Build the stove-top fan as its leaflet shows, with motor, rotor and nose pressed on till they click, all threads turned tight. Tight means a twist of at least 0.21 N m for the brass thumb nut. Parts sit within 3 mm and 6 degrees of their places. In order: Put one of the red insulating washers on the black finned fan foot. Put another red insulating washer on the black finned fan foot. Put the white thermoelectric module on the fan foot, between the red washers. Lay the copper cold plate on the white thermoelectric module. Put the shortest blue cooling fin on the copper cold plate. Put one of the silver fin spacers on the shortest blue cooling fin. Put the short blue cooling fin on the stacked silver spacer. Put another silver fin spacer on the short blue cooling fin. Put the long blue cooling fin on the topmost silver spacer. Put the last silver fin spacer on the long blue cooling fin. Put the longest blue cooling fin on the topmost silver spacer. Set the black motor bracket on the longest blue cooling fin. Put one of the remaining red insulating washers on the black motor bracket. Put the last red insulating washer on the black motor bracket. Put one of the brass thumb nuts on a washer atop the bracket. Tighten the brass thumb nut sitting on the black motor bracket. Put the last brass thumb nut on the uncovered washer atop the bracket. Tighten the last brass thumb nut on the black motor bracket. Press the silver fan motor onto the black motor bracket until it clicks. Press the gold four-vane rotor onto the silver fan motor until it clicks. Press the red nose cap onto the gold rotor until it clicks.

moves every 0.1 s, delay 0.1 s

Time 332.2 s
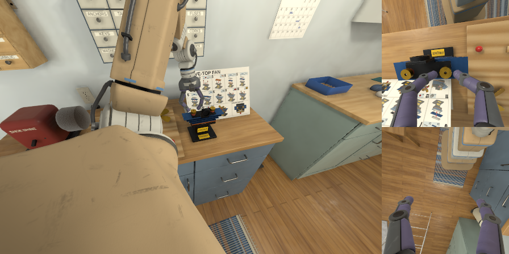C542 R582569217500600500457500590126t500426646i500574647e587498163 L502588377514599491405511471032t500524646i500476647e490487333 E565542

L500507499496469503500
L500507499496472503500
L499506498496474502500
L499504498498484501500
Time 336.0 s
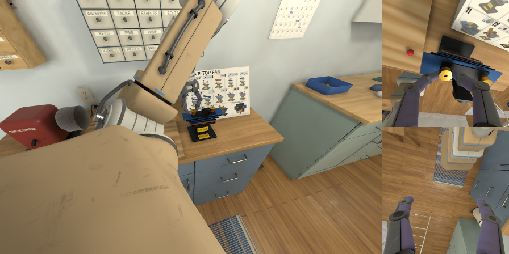C542 R582569217500600500457500590126t500426646i500574647e587498163 L502591377514598490587492549020t500520646i500483646e508499336 E565542

L500500498508554494500i500513495e500500500
L500500498509555494500
L499501498508554494500e499498499
L499501498508555494500e497498500
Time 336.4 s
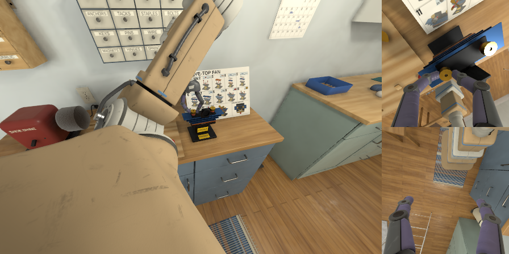C542 R582569217500600500457500590126t500426646i500574647e587498163 L502591377514598491594483469021t500520647i500483645e510501336 E565542

L499500498508554494500e498499501
L499501498508552494500e498498500
L499501498507549495500t500487495i500513497
L499500498506540496500
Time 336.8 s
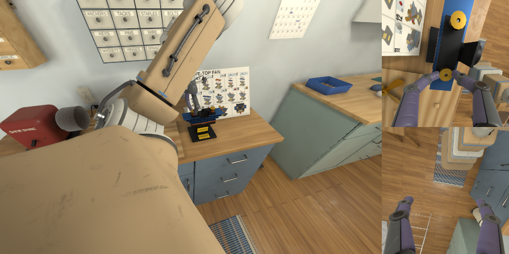C542 R582569217500600500457500590126t500426646i500574647e587498163 L502591377515598491540486410021t500520647i500483645e509500336 E565542

L499501498505533497500e498499500
L499501498504529497500e494494499
L499501498503526497500
L499501498502516498500i500515495
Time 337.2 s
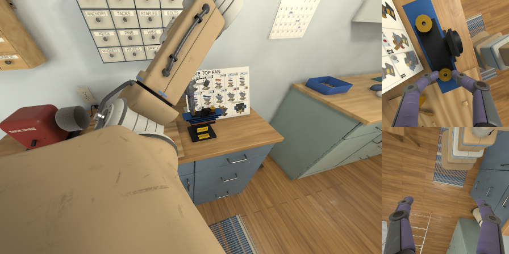C542 R582569217500600500457500590126t500426646i500574647e587498163 L502591377515598491488493401021t500519646i500481646e509500337 E565542

hold
hold
hold
hold
Lt500495498i500508498
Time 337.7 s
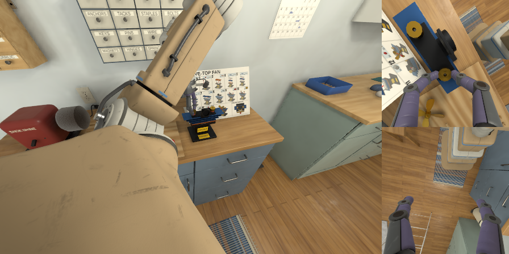C542 R582569217500600500457500590126t500426646i500574647e587498163 L502591377515598490474495404021t500518646i500481646e509500337 E565542

L499500499t500499500i500501500
L499496499t500502500i500498500
L499493498500498500500t500504500i500496500
L500491498498488501500i500496500
L500492498496476503500t500503500
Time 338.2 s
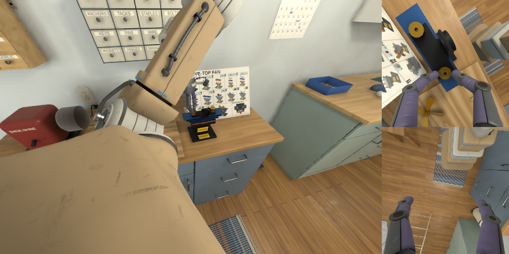C542 R582569217500600500457500590126t500426646i500574647e587498163 L502589377515598490478494403027t500522646i500478647e509499336 E565542

L500496499496470503500t500502500i500499500
L500499499495467503500e493492497
L499500499494459504500
L499500498493450505500
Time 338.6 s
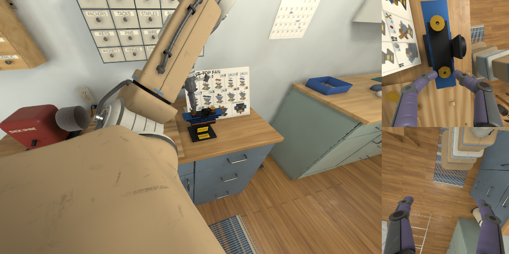C542 R582569217500600500457500590126t500426646i500574647e587498163 L502587377515598490525487404031t500524646i500476647e506497335 E565542

L500500498492446505500e490491497
L500500498492445505500
L499501498492446506500
L499501498492446506500e489491498
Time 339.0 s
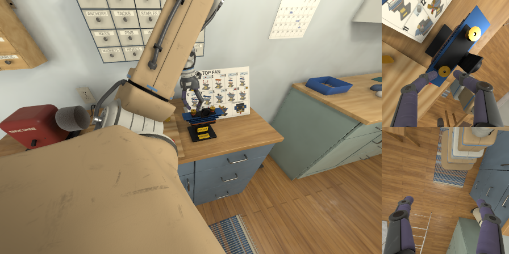C542 R582569217500600500457500590126t500426646i500574647e587498163 L502587377515598490582482445031t500524646i500476647e503493334 E565542

L499500499492445505500
L499500499492444505500
L499500498492445506500
L500500498492446506500
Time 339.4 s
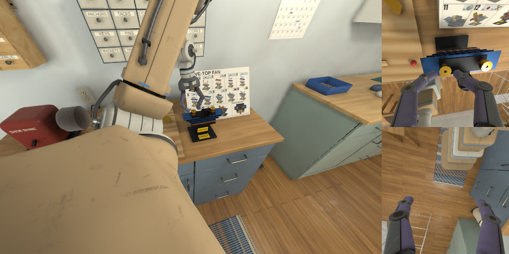C542 R582569217500600500457500590126t500426646i500574647e587498163 L502588377515598490593489535031t500524646i500476647e498490334 E565542

L500500498492446505500e487494498
L500500499492445505500
L499500499492445506500
L499500498491445506500
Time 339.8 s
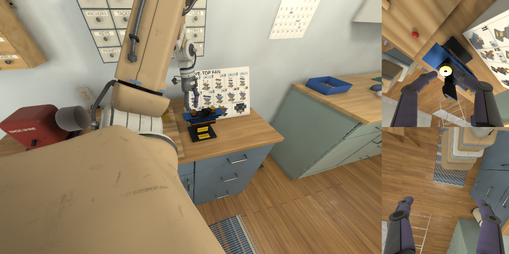C542 R582569217500600500457500590126t500426646i500574647e587498163 L502587377515598490537503593031t500524646i500476647e493488333 E565542

L500501498492446505500e493497500
L500501499492446505500
L500500499492445505500e499499499
L499500498492445506500e504501499
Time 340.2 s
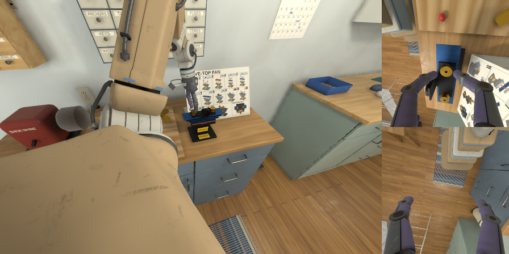C542 R582569217500600500457500590126t500426646i500574647e587498163 L502587377515598490457516589031t500524646i500476647e489486333 E565542

L499500498491445506500e501500499
L499500499492446505500e501500500
L499502499492447505500
L500505498492449505500e501501502
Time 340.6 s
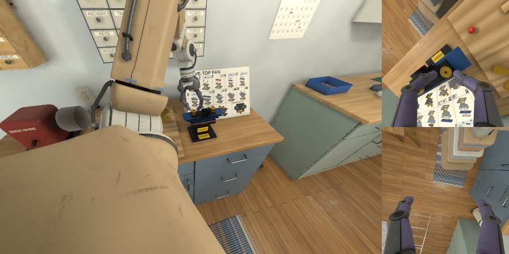C542 R582569217500600500457500591126t500426646i500574647e587498163 L502587377515598490408517536031t500524646i500476647e490487333 E565542

L499506498494458504500e502502502
L499507499495467503500
L499507499496471503500
L500506498496474502500
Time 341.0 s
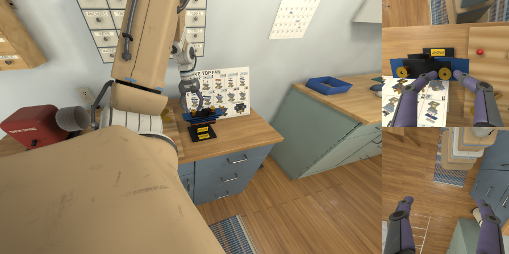C542 R582569217500600500457500590126t500426646i500574647e587498163 L502590377515598490406511467031t500524646i500476647e490487335 E565542

L500504498498483501500
hold
hold
hold
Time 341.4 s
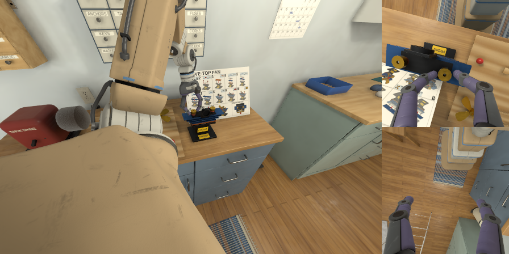C542 R582569217500600500457500590126t500426646i500574647e587498163 L502591377515598491415508448031t500524646i500476647e489488335 E565542

Lt500495500i500506500
hold
Lt500495500i500506500
Lt500495500i500501500
Lt500493498i500511496
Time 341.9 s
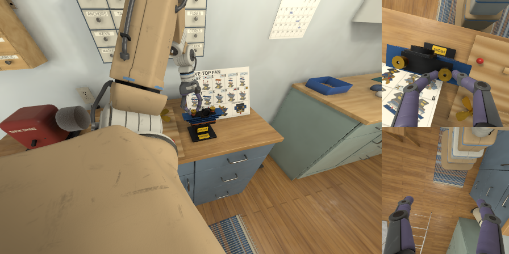C542 R582569217500600500457500590126t500426646i500574647e587498163 L502591377515598491415508448024t500520646i500480647e489488335 E565542

Lt500481491i500530485
Lt500470483i500545472
Lt500468481i500547468
L499500498501507499500i500547468
L499499498503519498500
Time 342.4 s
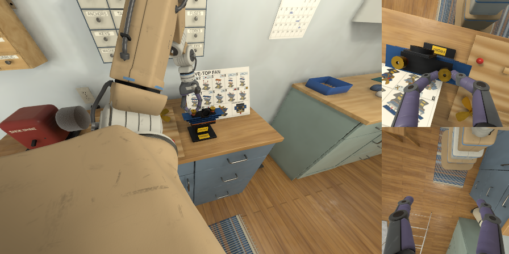C542 R582569217500600500457500590126t500426646i500574647e587498163 L502592377515598490414508449019t500517645i500481646e489488335 E565542

L500499499505533497500
L500499499507546496500
L500499498508553494500
L500500498508555494500
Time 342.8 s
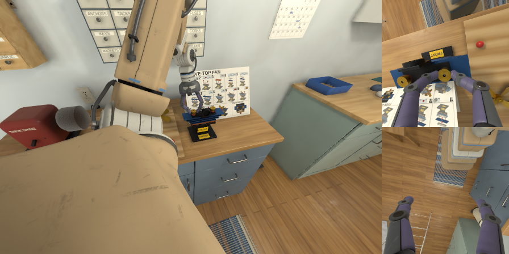C542 R582569217500600500457500590126t500426646i500574647e587498163 L502592377514598490401515502019t500516645i500481646e493489335 E565542

L500499498509556494500
L500499497509556494500
L500499497508556494500
L499499497508556494500e506505501
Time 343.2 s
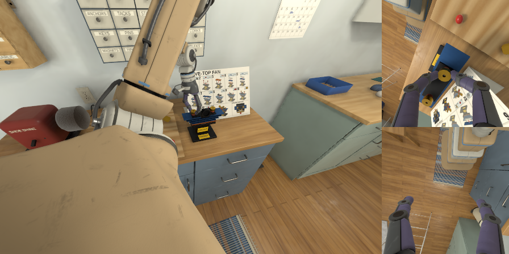C542 R582569217500600500457500590126t500426646i500574647e587498163 L502592377514599491438516576019t500516645i500481647e498491335 E565542

L499500497508555494500
L499500497508556494500
L499499497508554494500
L498500497508554494500
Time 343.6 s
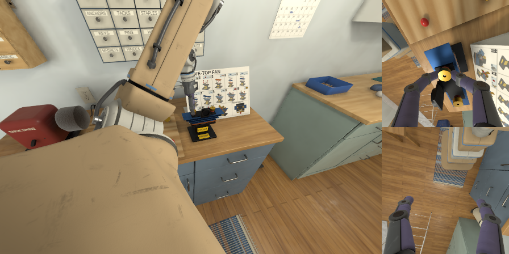C542 R582569217500600500457500590126t500426646i500574647e587498163 L502591377515598490515507599019t500517645i500482646e502494335 E565542

L498500498507548495500
L498499498506537496500
L498499498504525497500i500545470
L498500498502511499500e499498500
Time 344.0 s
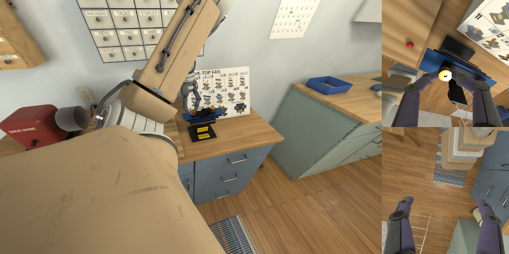C542 R582569217500600500457500590126t500426646i500574647e587498163 L502591377515598490572496570019t500518645i500483645e506497336 E565542

hold
hold
hold
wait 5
L498500499502512498500
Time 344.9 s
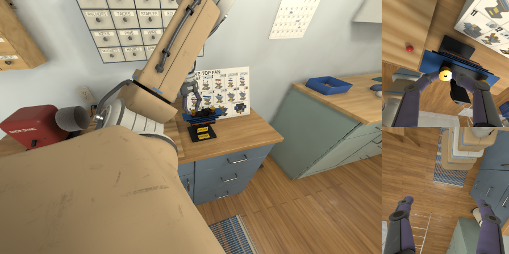C542 R582569217500600500457500590126t500426646i500574647e587498163 L502592377515598490575495566019t500518645i500483645e506497336 E565542

L498500499504523497500
L499499498505526497500
L499499498505526497500t500467481i500544472
L499500499504525497500
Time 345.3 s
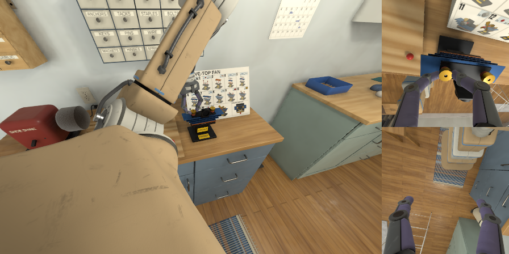C542 R582569217500600500457500590126t500426646i500574647e587498163 L502592377515598490590491543019t500519646i500483645e507499336 E565542

L499500499504523497500
L499500499503521497500
L499500499503519497500
L499500499503518497500
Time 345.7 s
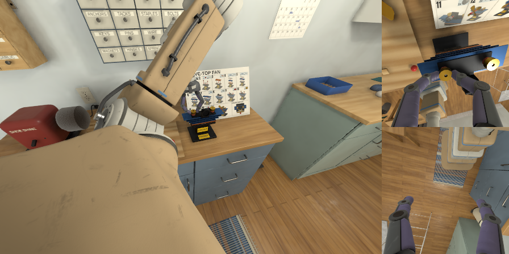C542 R582569217500600500457500590126t500426646i500574647e587498163 L502592377514598490599487509019t500519646i500483645e509501337 E565542

L499500498503516498500
L499500498503515498500e498498499
L499500499502513497500
L499500499501510497500e493494500
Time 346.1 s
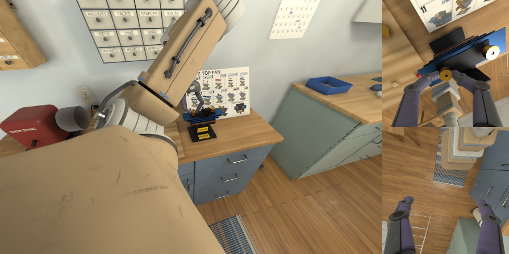C542 R582569217500600500457500590126t500426646i500574647e587498163 L502592377514599490598485485019t500519646i500483645e510501337 E565542

L499500498501508498500
L499499498501507498500t500466480i500543474
L499500498501507499500
L499500498501507498500e497497500
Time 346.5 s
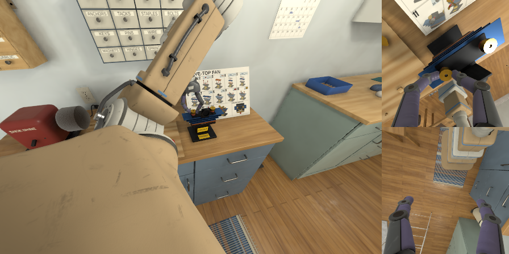C542 R582569217500600500457500590126t500426646i500574647e587498163 L502592377514598490595483472019t500519646i500484645e509500337 E565542

L499500498501507498500
L499500498501508498500
L499500499501508498500
L499500499501507498500
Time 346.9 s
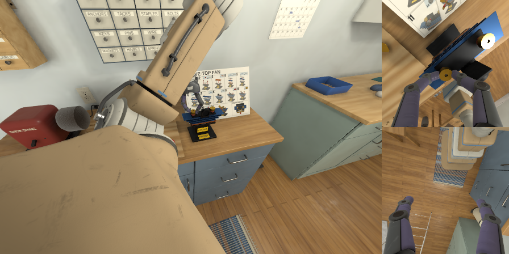C542 R582569217500600500457500590126t500426646i500574647e587498163 L502592377514599491591483462019t500519646i500484645e509500337 E565542

L499500498501507498500
L499500498501507499500
L499500498500507499500
L499500498500507498500
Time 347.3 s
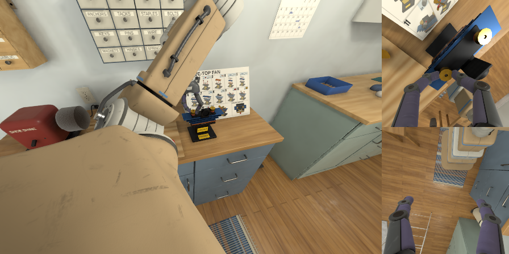C542 R582569217500600500457500590126t500426646i500574647e587498163 L502592377514599491586483453019t500519646i500484645e510501337 E565542

L499500498501508498500
L499500498501508498500
L499500498501507498500
L499500498501507498500e495496500
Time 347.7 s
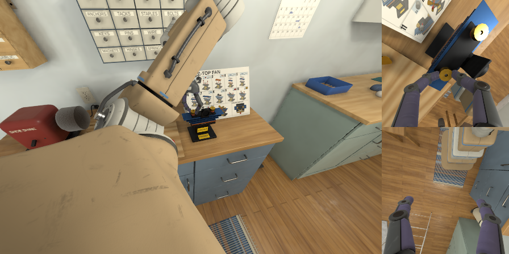C542 R582569217500600500457500590126t500426646i500574647e587498163 L502592377514599491582483445019t500519646i500484645e510501337 E565542

L499500498500508498500
L499500498500507498500e494495500
L500500498501507499500t500465479i500542475
L500500498501508499500
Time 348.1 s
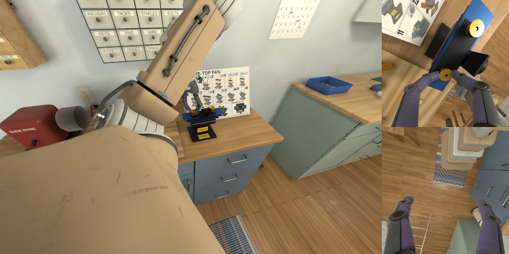C542 R582569217500600500457500590126t500426646i500574647e587498163 L502592377515598491575483436019t500519646i500484645e509500337 E565542

L499500498500508498500
L499500498500507498500
L499500498501507498500e496497500
L499500498501508499500
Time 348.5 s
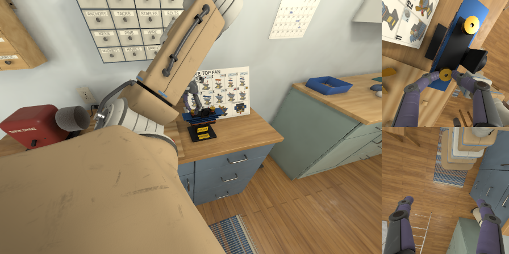C542 R582569217500600500457500590126t500426646i500574647e587498163 L502592377515598490567483428019t500519646i500483645e509500337 E565542

L499500498500508499500
L499500498500507498500
L499500498501507498500
L499500498501507499500
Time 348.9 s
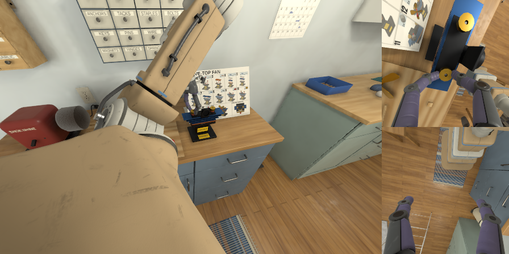C542 R582569217500600500457500590126t500426646i500574647e587498163 L502591377515598491559484421019t500519646i500483645e509500337 E565542

L500500498500508499500
L499500498500508498500
L499500498501507498500
L499500498501507499500
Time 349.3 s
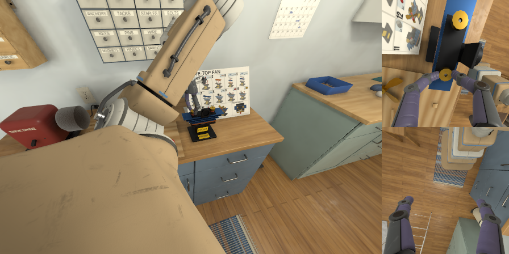C542 R582569217500600500457500590126t500426646i500574647e587498163 L502591377515598491551484415019t500519646i500483645e510501337 E565542

L500500498500507499500
L499500498500505499500
hold
L499500498500500500500
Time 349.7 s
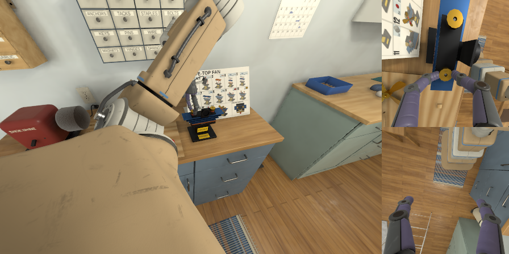C542 R582569217500600500457500590126t500426646i500574647e587498163 L502591377515598491543485411019t500519646i500483645e510501337 E565542

hold
hold
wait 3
L500500499499502499500
L500500499499503498500e492495502
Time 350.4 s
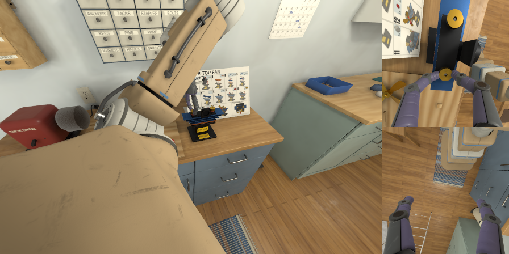C542 R582569217500600500457500590126t500426646i500574647e587498163 L502591377514599491544486411019t500519646i500483645e510501336 E565542

L500500498500503498500
L500500498500503499500t500465478i500542476e493494500
hold
hold
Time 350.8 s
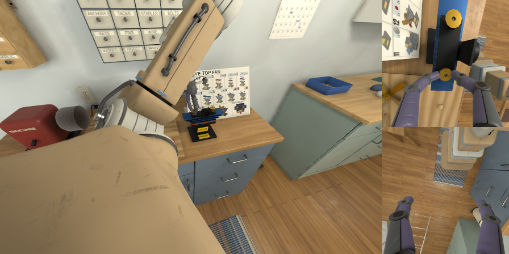C542 R582569217500600500457500590126t500426646i500574647e587498163 L502591377515598491542485410019t500519646i500483645e509500337 E565542

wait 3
Lt500481491i500524490
L499499499t500501500i500501500
L499498499t500502500i500498500
L500497498t500503500i500496500
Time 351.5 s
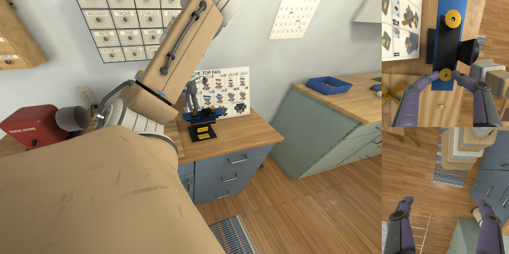C542 R582569217500600500457500590126t500426646i500574647e587498163 L502591377515598491541485410022t500521646i500482646e508499337 E565542

L500494498500501499500t500508500i500491500
L499490497t500509500i500490500
L501483491501500500500t500506500i500493500
L503478483502500500500
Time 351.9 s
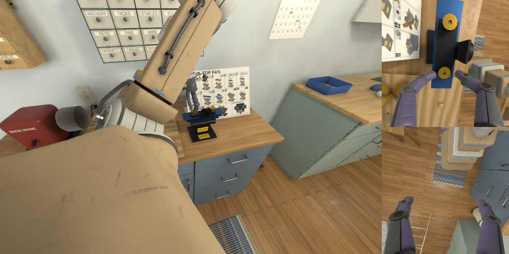C542 R582569217500600500457500590126t500426646i500574647e587498163 L502587376516598490540485410040t500529646i500472646e507498336 E565542

L502480473501500499500
L498484466499500499500
L495490471498500500500
L494495482498500501500
